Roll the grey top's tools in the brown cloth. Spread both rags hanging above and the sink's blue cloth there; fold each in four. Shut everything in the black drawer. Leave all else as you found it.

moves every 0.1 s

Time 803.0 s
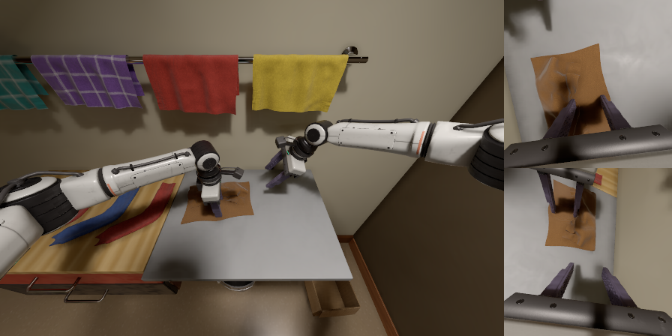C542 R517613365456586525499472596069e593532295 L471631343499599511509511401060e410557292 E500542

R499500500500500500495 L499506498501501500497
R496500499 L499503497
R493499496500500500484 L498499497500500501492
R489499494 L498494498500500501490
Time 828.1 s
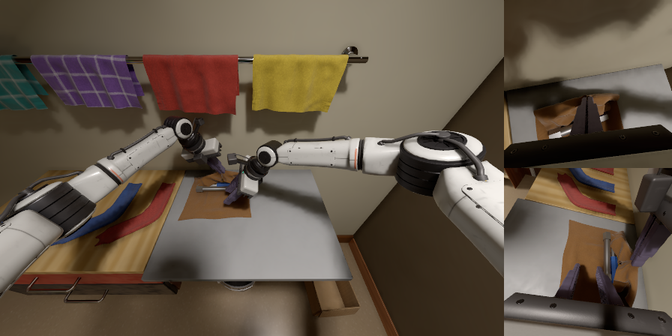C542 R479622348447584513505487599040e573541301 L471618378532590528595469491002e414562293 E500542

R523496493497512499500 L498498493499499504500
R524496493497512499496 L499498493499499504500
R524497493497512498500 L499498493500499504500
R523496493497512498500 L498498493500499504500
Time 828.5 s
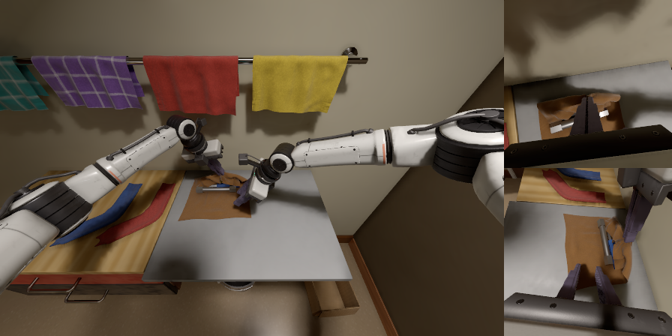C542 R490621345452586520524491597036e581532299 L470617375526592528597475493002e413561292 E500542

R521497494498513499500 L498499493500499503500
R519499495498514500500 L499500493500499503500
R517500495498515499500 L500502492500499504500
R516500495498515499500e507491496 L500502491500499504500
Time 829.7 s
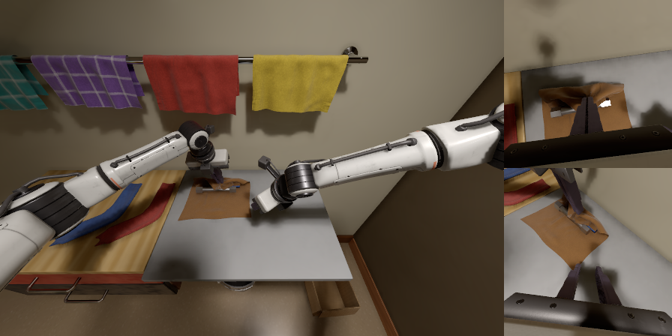C542 R507620339471586542581498559036e590524295 L470620367510595529600491498002e412561292 E500542

R502500497501514503500 L502504498
R502501497501513503500 L502504499500500502500
R502500498500510502500e498503501 L501504499500500502500
R502500499500507502500 L500502499
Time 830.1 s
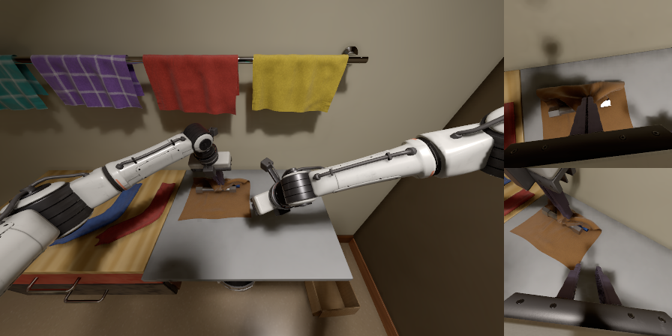C542 R508619338476585547590501544036e590527296 L471622366507595529600493498002e414561292 E500542

R501499500500504501500
hold
hold
L500501500
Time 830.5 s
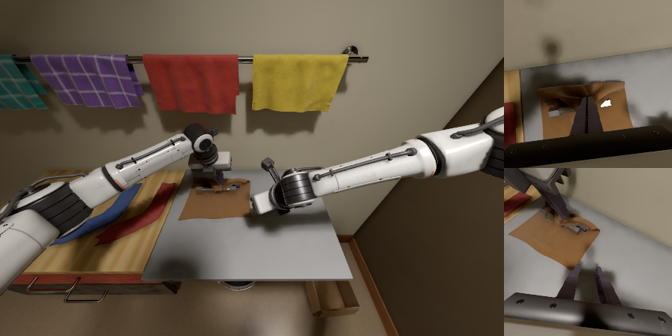C542 R508619338476585548591502542036e590527296 L471622366507595529600493498002e413561292 E500542

hold
hold
hold
hold
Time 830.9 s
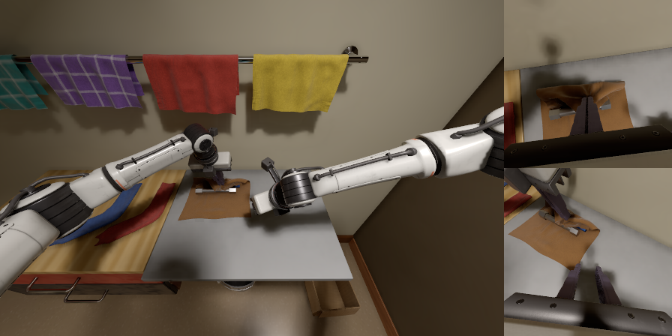C542 R508619338476585548591502542036e590527296 L471622366507595529600493498002e414561292 E500542

hold
hold
hold
hold
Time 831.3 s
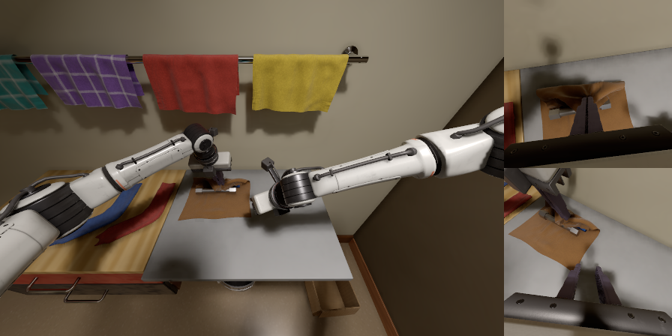C542 R508619338476585548591502542036e590527296 L471622366507595529600493498002e414561292 E500542

L500502498500499503500
L500505497500498504510
L500504498
L499502499500499501500
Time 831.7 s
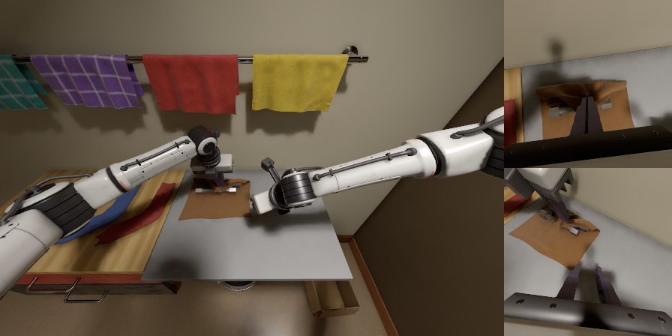C542 R508619338476585548591502542036e590527296 L471623365503596529600497500002e415562293 E500542

hold
hold
hold
L500500500500500500512
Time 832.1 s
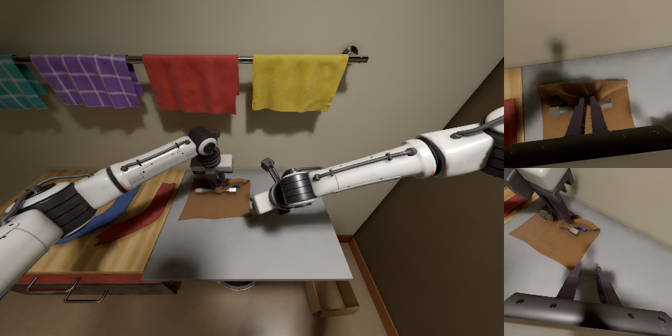C542 R508619338476585548591502542036e590527296 L471623365503596529600497500022e415562293 E500542

hold
L500500500500500500511
hold
L499500500
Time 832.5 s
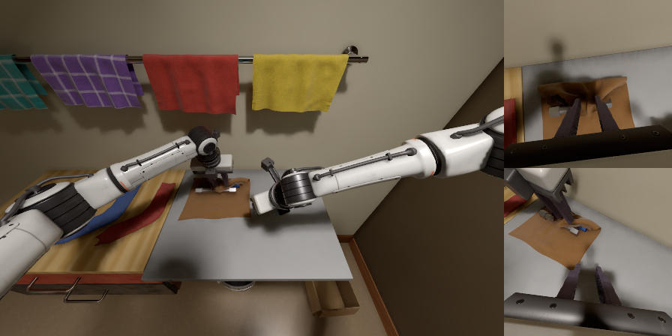C542 R508619338476585548591502542036e590527296 L470623365503596529600497501035e415562293 E500542

hold
hold
hold
R499499504499501500500 L500496500
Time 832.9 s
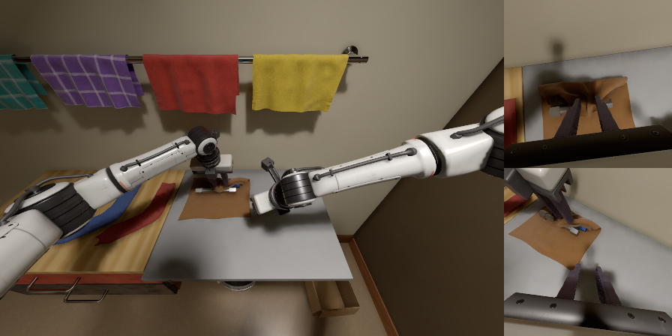C542 R508619338476585548591502542036e590527296 L470623365503596529600497500035e415562293 E500542

R498497508498503501500 L499493500
R497495513497504501500 L498490499
R497495516496505501500 L497488499499501500500
R496494518495506501500 L495487500
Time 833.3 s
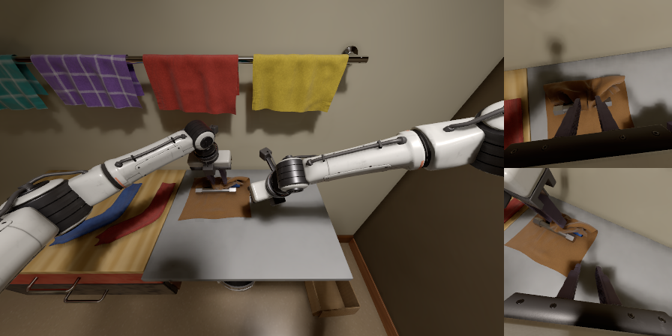C542 R507617344478587545593505535036e588526297 L469618365503596529600497500035e414560293 E500542

R495494519495507501500e486495504 L491488500499500500500
R493495519496507501500 L485492500499500500500
R491497518497507501500 L480495501499500500500
R490498518497508500500 L478497501498500500500
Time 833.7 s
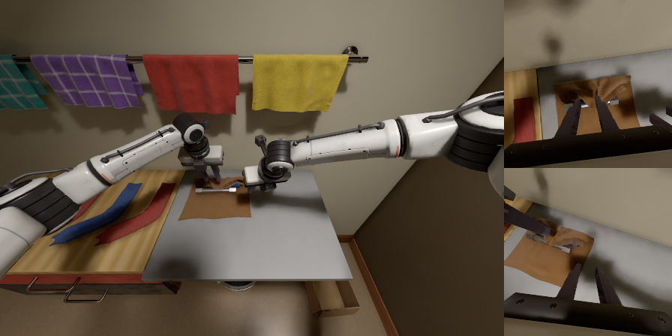C542 R504615353482589541597508524036e581526298 L462615365503596527600497500035e410558292 E500542

R490497518497508500500 L476497501e486494495
R490497517497507500500 L475498502499500500500
R490497517497507500500 L477498501
R491498516498507500500 L479498501499500500500
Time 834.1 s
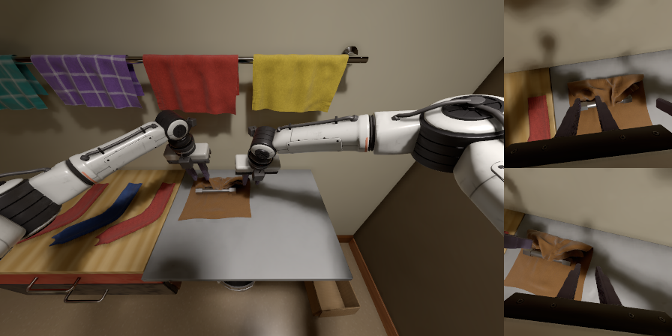C542 R499614360487591538599509512036e572528301 L452614365503597526600497500035e404556289 E500542

R492498514498506500500 L481498501
R493498511499505500500 L484498501499500500500
R495498508499504500500 L488499501
R498500504 L494500501
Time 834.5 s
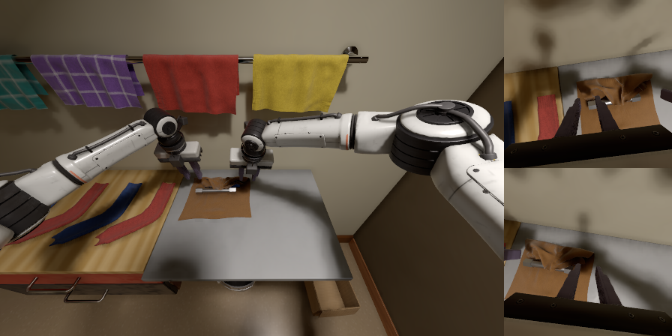C542 R497614365490592537599509505036e565530301 L445613366503597525600497500035e401556288 E500542

R500500502
hold
hold
R500500501501497500500
R500500501501494499500 L501500500499500500500
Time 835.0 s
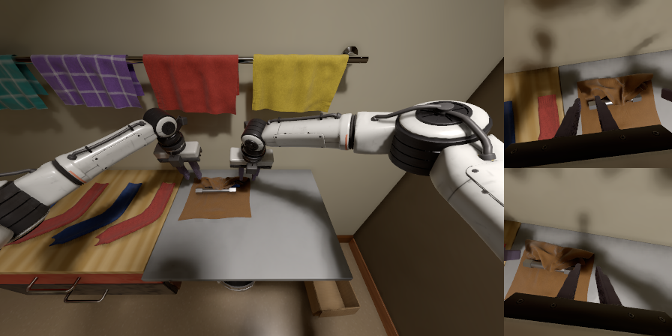C542 R497614365489592537599509507036e565530301 L445614366503597525600497500035e401556288 E500542

R500500501500491498500 L502501500
R501501501501488497497e501497500 L502501501499500500500
R501501501501486497500 L501502501
R501500502501485497500 L501501500499500501497
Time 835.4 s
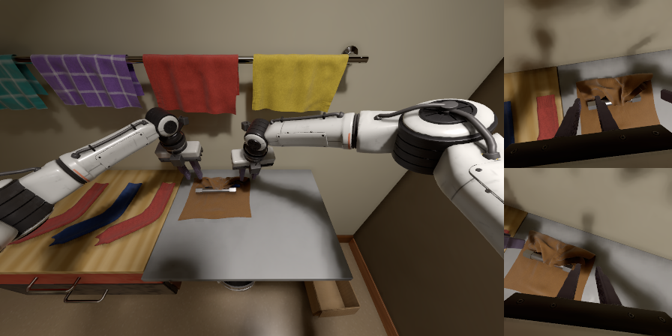C542 R497614365486592536597505524036e566530301 L446614366503597523600497500035e402556289 E500542

R501501502501485497500 L501502500498499501500
R501501501501485497500 L502501501
R500500501501485496500 L502501500499500500500
R500500502501484496500 L502501500499500500500
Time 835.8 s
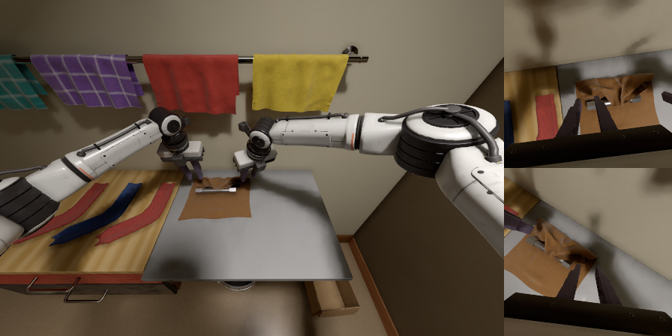C542 R497614366483593534589500546036e568531301 L447615366502598521600498500032e404555290 E500542

R501501501501484497500 L501502501498500500500
R502501501501485497500 L501502501
R501501502501485496500 L502501501499500501500
R500501501501485496500 L502502500499500501500
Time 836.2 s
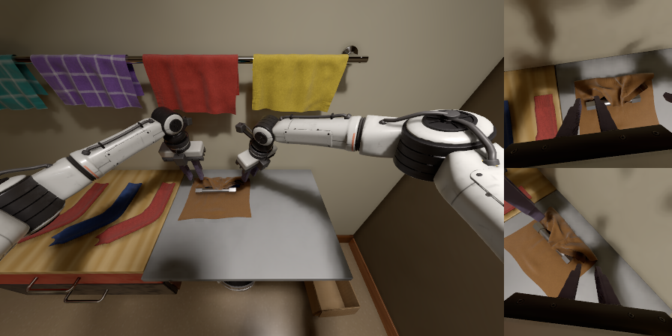C542 R497614367480593531575494566033e568533301 L447615367502598519600498501032e406555291 E500542

R500501501501484497500 L502502500499500500500
R500501502502484497496e500502500 L501503500498500500497
R499503501502485497500 L502503501
R498505501501485497500 L503504500499500501500
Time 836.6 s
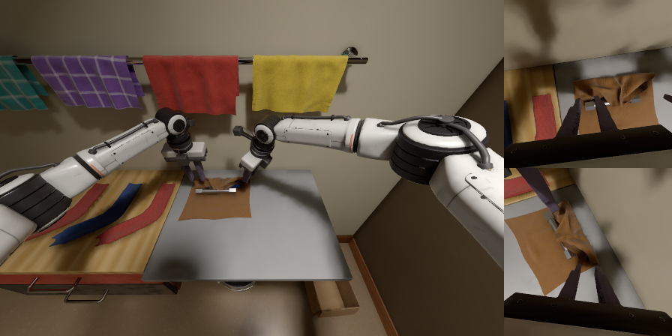C542 R497616367478593528556489582032e568535301 L448617367502599516600498500029e408556292 E500542

R497505501501484497500 L503505500498500501500
R497504502502484497500 L502505500
R498504501502485497500 L502504500499499500500
R498504501501485497500 L503505500498500500500
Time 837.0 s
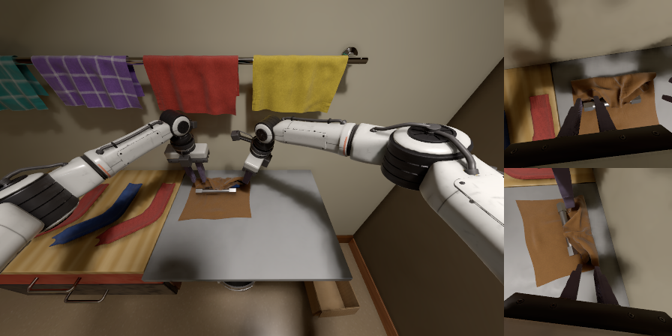C542 R496618368476594524534485593029e566538301 L449619367501599514600499501029e410556293 E500542

R497505501501485497500 L503504500498500501500
R497505501502485497500 L502504500
R498504501502485497500 L502504500499500500500
R498503501501487497497e492500499 L502504500498500500497
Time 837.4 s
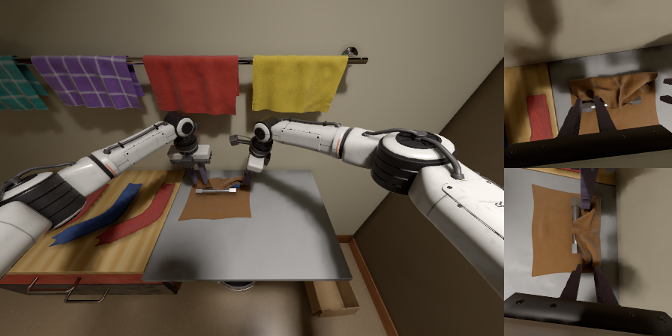C542 R495620368475595520511482598029e563541302 L450621367500599512600500501029e413556294 E500542

R499503501501490498497 L502503501
R499502501501493499497 L501502501500500500497
R499501500500496499497 L501501500500500500500
hold
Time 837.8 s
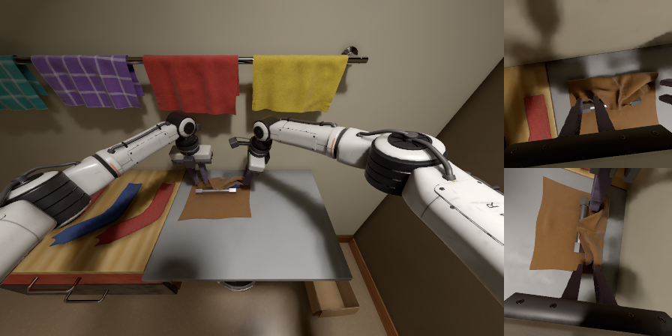C542 R495620369475595518499481598026e560541301 L451622367500599511600500501026e414556294 E500542

hold
hold
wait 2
R501502500 L500500500500500499500
R501504500 L500501500500500498503
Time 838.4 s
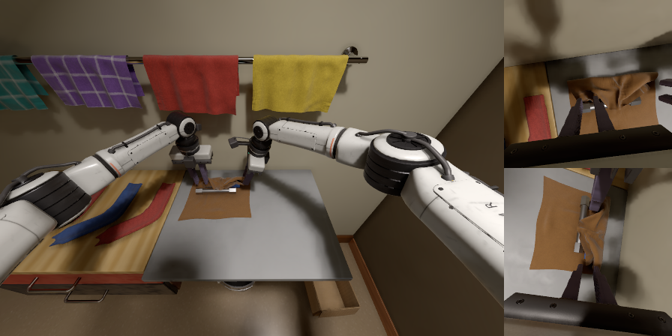C542 R495620369475595518499482598026e560541301 L451622367500599510600500501026e414557294 E500542

R502507499500501499500 L500502500500501497500
R502508499 L500502500500501496500
R502509499501500499500 L499503501500500495500
R502510499501500499500 L499503501500500495500
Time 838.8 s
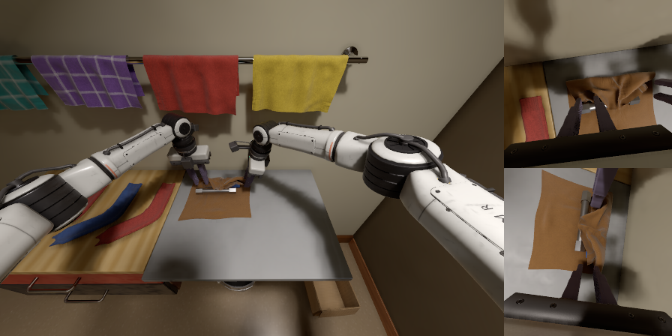C542 R496624368477596518499481598026e560543301 L451623367506599510600494500029e412558293 E500542

R502510498500500498500 L500503500500501495500
R502510499 L500504500500501495500
R500508502 L499504500
R498506505 L500504500500500498500
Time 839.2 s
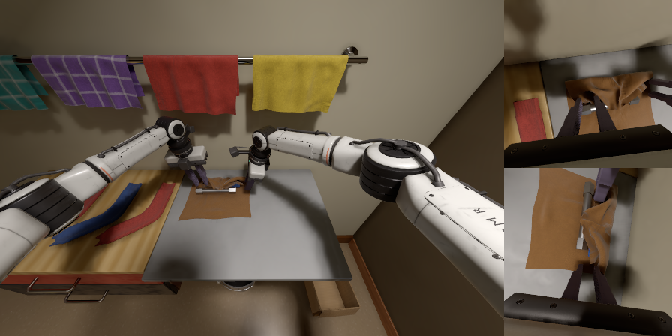C542 R496628368479596518499481598026e559545301 L451624367513599510599487499029e411559292 E500542

R495504505 L500505500
R494503504501501500500 L499505500
R492502502 L500503500
R493501501 L501502500
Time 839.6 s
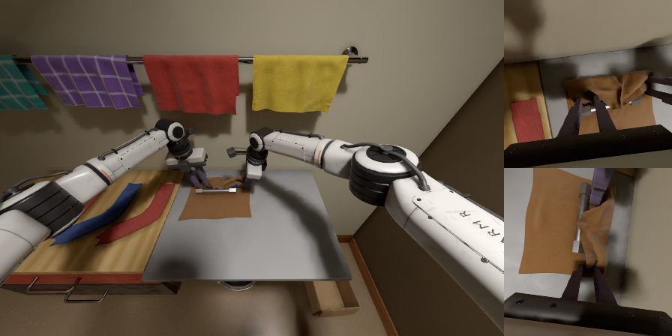C542 R494630370479596519500481598026e554547300 L451626367514599510599486499029e411560292 E500542

R493500500
R495500501 L500501500
R497500501
R499500500
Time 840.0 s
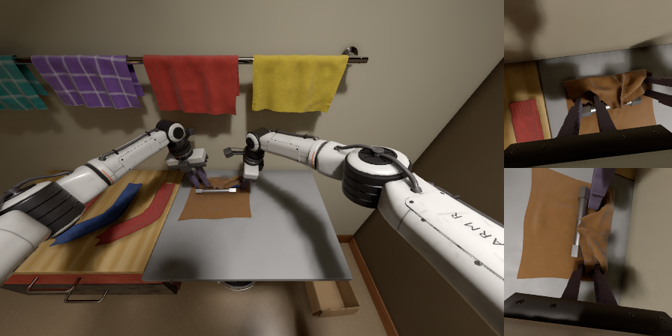C542 R491630370479596519500480598026e552548300 L451627367514599510599486499029e411560292 E500542

hold
hold
R500499500500500500496
hold
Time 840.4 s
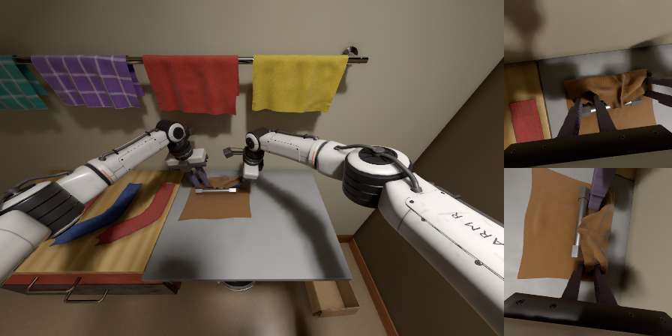C542 R491630370479596519500480598026e552547300 L451627367514599510599486499029e411560292 E500542

R500500500
R500500500500500500491
hold
R500500500
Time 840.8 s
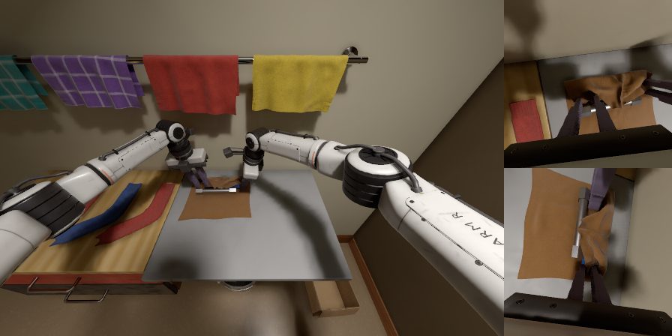C542 R491630370479596519500480598014e552547300 L451627367514599510599486499029e411560292 E500542

hold
hold
hold
hold
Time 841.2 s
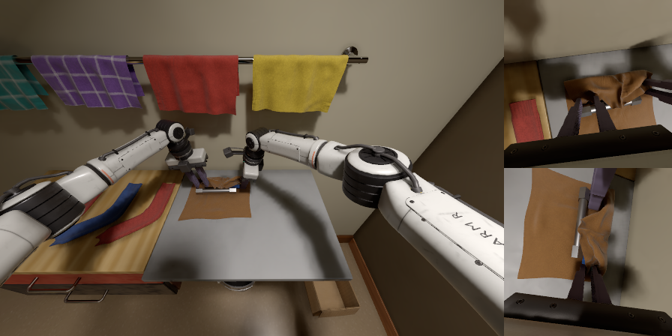C542 R491630370479596519500480598014e552547300 L451627367514599510599486499029e411560292 E500542

hold
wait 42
R500500500500500500493
hold
hold
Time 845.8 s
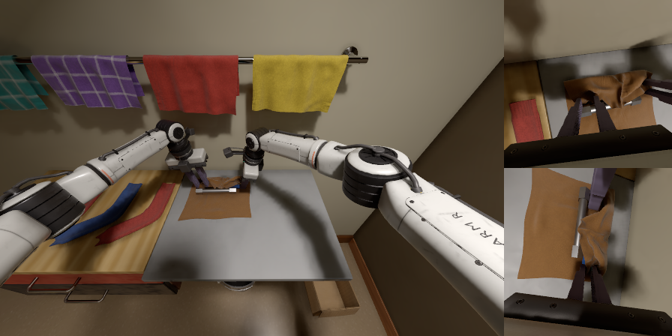C542 R491630370479596519500480598014e552547300 L451627367514599510599486499029e411560292 E500542

hold
hold
hold
R500500500500500500495
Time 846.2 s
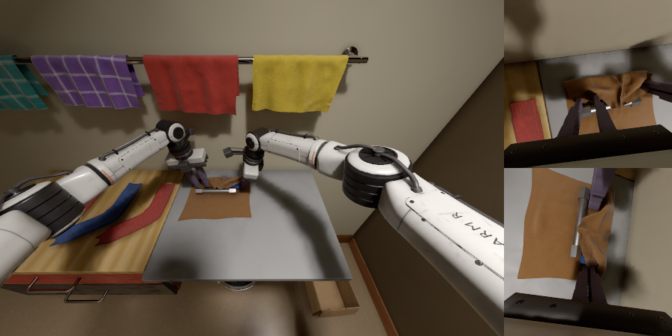C542 R491630370479596519500480598004e552547300 L451627367514599510599486499029e411560292 E500542

hold
hold
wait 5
L500501500
L500502500
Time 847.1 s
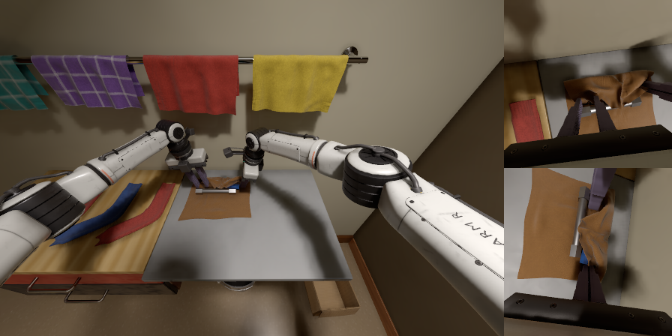C542 R491630370479596519500480598002e552547300 L451627367514599510599486499029e411560292 E500542

L500502500
L500502500
L501502500
L501503500
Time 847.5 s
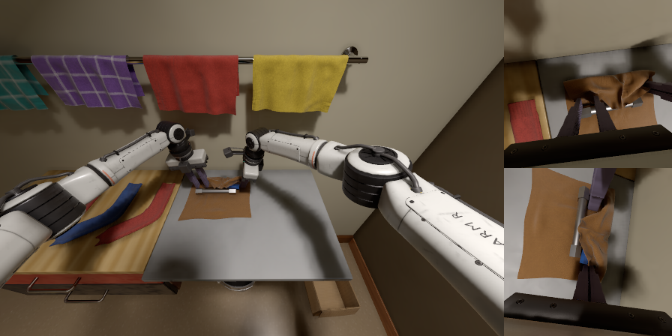C542 R491630370479596519500480598002e552547300 L451628367514599510599486499029e411561292 E500542

L500503500500500500493
L500503500
L500502501
L500502501500500500504
